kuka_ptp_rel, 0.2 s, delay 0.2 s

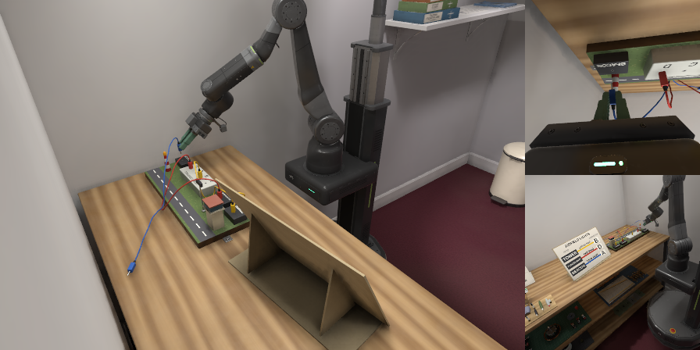R joints 26 25 97 56 17 -72, 558 -226 105, 75 -9 -66, 8 100 -5, 11. Torso joints 364. Base. Camera 947 947 690, -45 -72 -52, -83 55 -4

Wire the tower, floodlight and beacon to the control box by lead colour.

PTP_REL {A1 0.21, A2 0.46, A3 -0.06, A4 1.33, A5 -0.01, A6 -1.52}
GRIP(0.0)
